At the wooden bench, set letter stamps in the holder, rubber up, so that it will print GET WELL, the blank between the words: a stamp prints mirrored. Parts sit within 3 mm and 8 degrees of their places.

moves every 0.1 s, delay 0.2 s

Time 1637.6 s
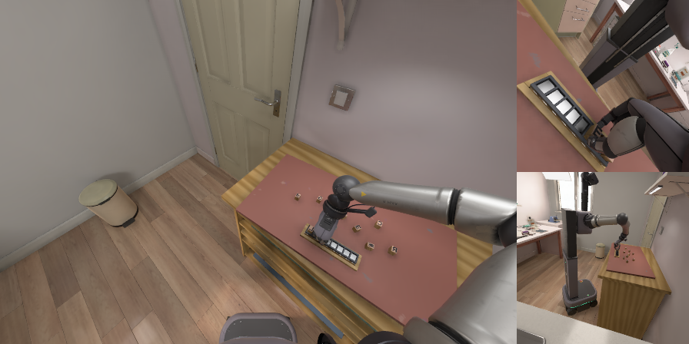C548 R549646311513598518441522422007t512525605i513552605m506537554r491536548e593560274 E500548

Ri501490497
Rt501513496i501489496
R499502500t502517495i503485495
Rt502519494i503483494
R499503500499500500500
R500503500497500502500
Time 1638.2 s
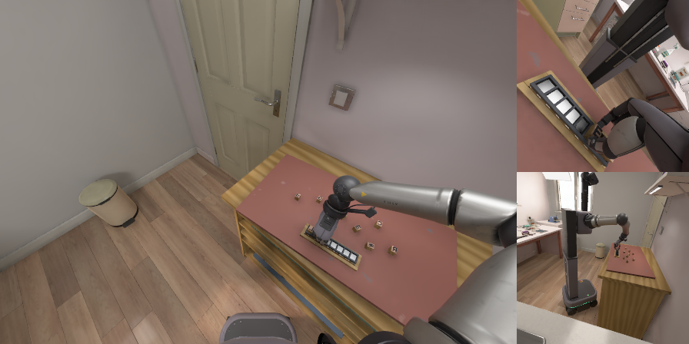C548 R549646311512598518441521422008t513524604i513551605m506538553r491536547e593560273 E500548

R501503501494500504500i503485494
R502503503491501507500t501518495i502486495
R503503503489501509500t502517495i502487495
R503503503489500509500t502516495i501488495
R502503503491500507500t502516495i502489496
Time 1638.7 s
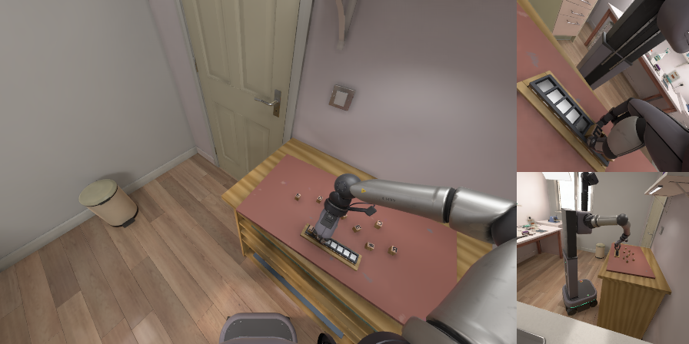C548 R550646311507599511439513421008t513524604i514551605m506538553r491536547e593561275 E500548

Rt502515495
R500502500497500502500t502518494i502485495
R500502500t503521492i503481492
Rt503523491i503479491
Rt503522492
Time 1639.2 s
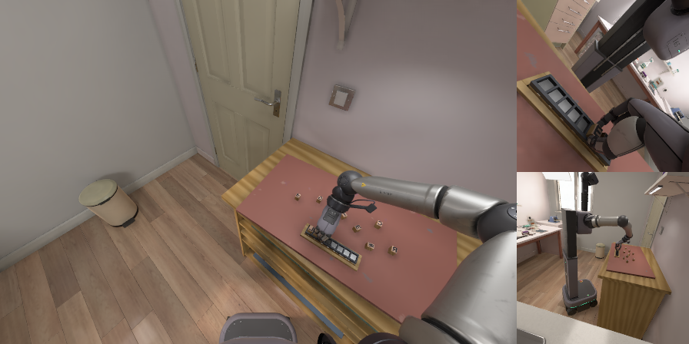C548 R550647312499600501439500421007t513525604i514552605m506538553r491536547e592564277 E500548

Rt503523491i501477489
Rt502518494i500480492
Rt501507498i501494498
R499501500t501500500i503501501
R499501500t501498500i503502500
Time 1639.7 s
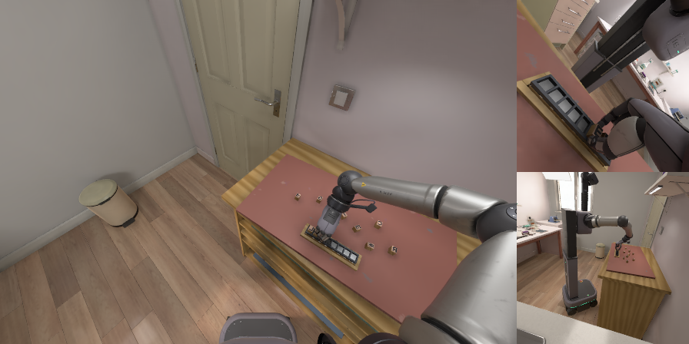C548 R550647312498600501439499421007t512525604i513552605m506538553r491536547e592564277 E500548

R500500499t501497500i501503500
R500500499i501502500
hold
Rt500498500i500501500m500499503r500499502
Ri498502500m500500505r500499504
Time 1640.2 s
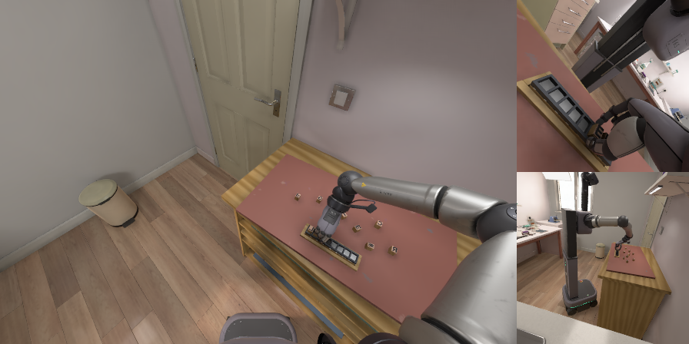C548 R550647312499600500439499421012t513522604i516556605m506538553r491536547e591564277 E500548

Ri497502500m500500505r500499505
Rm500500505r500499505
Ri498501500m500500504r500499504
Rm500499504r500499503
hold
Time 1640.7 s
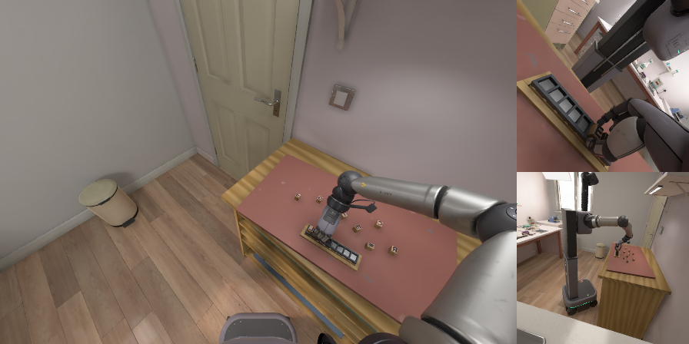C548 R550647312499600500439500421014t513521604i514558605m506537559r492535553e591564277 E500548

Rr500500501
Rr500500501
Rt500491500i500508500
Rt500483500i500516500
R499499499500500499500i500515500
Rt500490500
R499497500
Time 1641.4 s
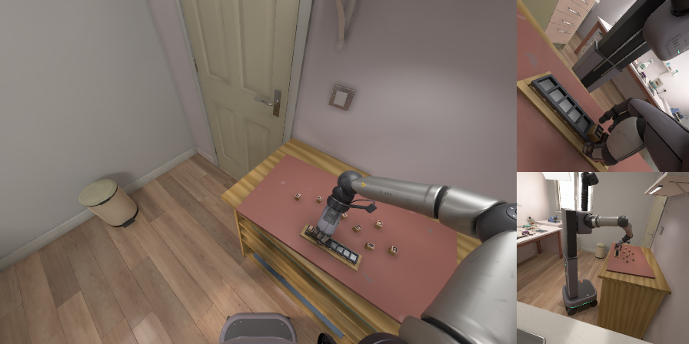C548 R550647312499600500439500421030t513510604i513569606m506536562r492534555e591564277 E500548

R499494500
R500490500500499500500
R501485499500497500500
R505483498500492500500
R512483497500484500500
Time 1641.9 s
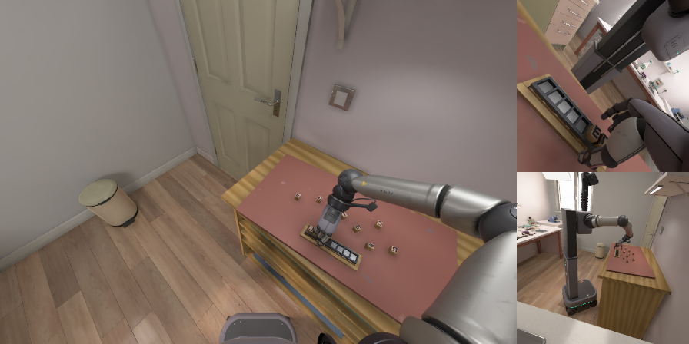C548 R550645312499600500439500421039t513504604i513574605m506536562r492534555e592563277 E500548

R520486496500474500500
R527491495500465500500
R532495494500457499500
R536498493500452499500
R539499493500448499500
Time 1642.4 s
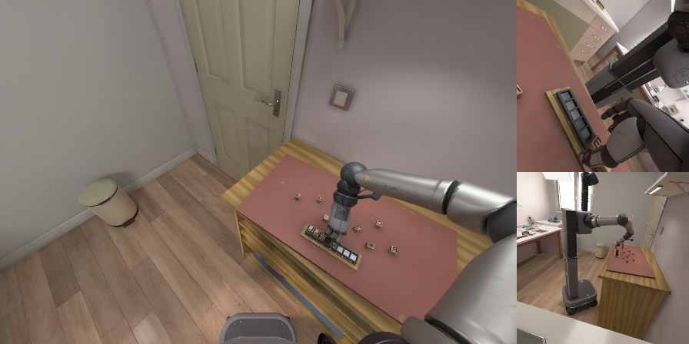C548 R558639310499600500468500405039t513504604i513574605m506536562r492534555e592561276 E500548

R541499492500446499500
R541500492500446499500
R540502492500447499500
R537504492500450499500e516505474
R533506493500455499500e517508471
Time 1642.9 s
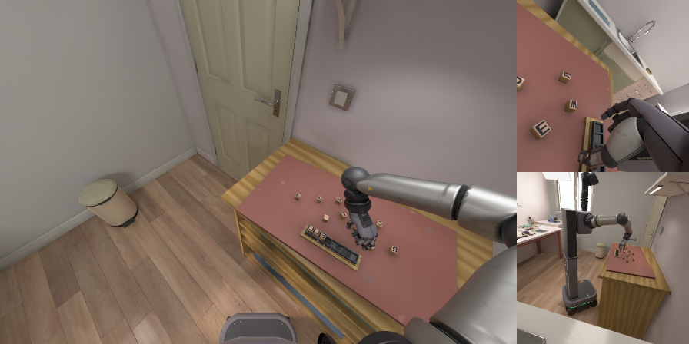C548 R575639307499600500542501409039t513504604i513574605m506536562r492534555e593559273 E500548

R527507494500462499500e515511473
R520507496500471499500e512510477
R513505498500480499500e508509484
R506503499500489499500
hold
